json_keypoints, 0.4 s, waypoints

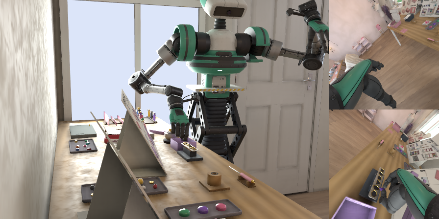R 401 -302 61, 0 0 -100, 100 1 0, 0, tips 17 35 107, 19 55 108, 7 44 67, -10 42 60, -21 40 54. L 434 275 439, 0 0 -100, -100 0 0, 96, tips 15 12 123, 21 -106 124, 4 -106 125, -13 -107 122, -28 -104 102. Base. Camera 1620 -643 391, -97 21 -15, 21 98 1
{"right": {"points": [401.6, -302.0, 181.3, 391.4, -302.5, 61.3, 411.4, -302.3, 61.3], "thumb": [17.1, 35.0, 106.5], "index": [18.6, 54.9, 108.3], "middle": [6.7, 44.4, 67.0], "ring": [-9.7, 41.7, 60.4], "little": [-21.4, 40.4, 54.3]}, "left": {"points": [434.3, 274.8, 558.8, 376.2, 275.0, 438.9, 492.2, 274.8, 438.8], "thumb": [15.0, 12.0, 123.1], "index": [21.1, -105.7, 124.2], "middle": [4.0, -106.2, 125.3], "ring": [-12.6, -106.9, 121.5], "little": [-28.2, -104.4, 102.2]}, "base": [0.0, 0.0, 0.000]}

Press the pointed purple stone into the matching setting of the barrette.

{"right": {"points": [399.6, -300.5, 180.3, 389.1, -300.9, 60.4, 409.1, -300.7, 60.3], "thumb": [17.1, 37.3, 105.5], "index": [18.7, 52.2, 106.9], "middle": [6.7, 44.1, 66.8], "ring": [-9.7, 41.7, 60.6], "little": [-21.2, 40.4, 54.3]}, "left": {"points": [434.1, 274.9, 559.0, 376.1, 275.1, 439.0, 492.1, 275.0, 439.0]}, "base": [-0.1, -0.3, 0.001]}
